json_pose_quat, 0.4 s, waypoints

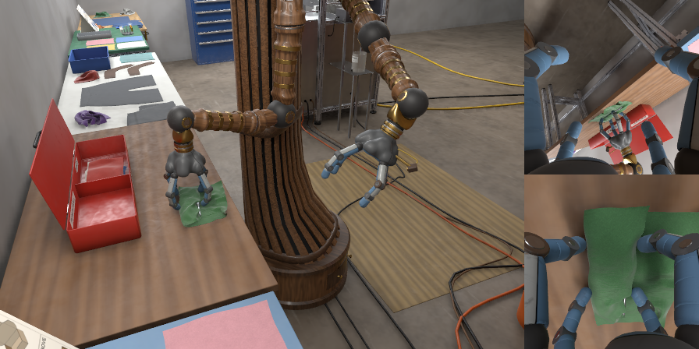R -108 -651 869, -2 -2 -100, 100 -5 -2, 103, tips 0 -61 179, 62 0 178, 0 61 178, -62 0 179. L 406 -546 990, -44 -40 -81, 70 -72 -2, 160, tips 0 89 179, 90 0 179, 0 -90 179, -90 0 179. Base. Camera 643 -1505 1599, -41 76 -51, 89 46 -3
{"right": {"position": [-0.108, -0.651, 0.869], "rotation": [0.001, -0.725, -0.688, 0.017], "gripper": 0.103, "thumb": [0.000, -0.061, 0.179], "index": [0.062, 0.000, 0.178], "middle": [0.000, 0.061, 0.178], "ring": [-0.062, 0.000, 0.179]}, "left": {"position": [0.406, -0.546, 0.990], "rotation": [0.105, 0.880, 0.360, -0.291], "gripper": 0.160, "thumb": [0.000, 0.089, 0.179], "index": [0.090, 0.000, 0.179], "middle": [0.000, -0.090, 0.179], "ring": [-0.090, 0.000, 0.179]}, "base": [0.000, 0.000, 0.000]}

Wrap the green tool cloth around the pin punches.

{"right": {"position": [-0.102, -0.644, 0.865], "rotation": [0.001, -0.722, -0.691, 0.021], "gripper": 0.104, "thumb": [0.000, -0.062, 0.179], "index": [0.062, 0.000, 0.179], "middle": [0.000, 0.062, 0.179]}, "left": {"position": [0.406, -0.546, 0.991], "rotation": [0.106, 0.880, 0.360, -0.291], "gripper": 0.159, "thumb": [0.000, 0.090, 0.179], "index": [0.090, 0.000, 0.178], "middle": [0.000, -0.089, 0.178], "ring": [-0.090, 0.000, 0.178]}}
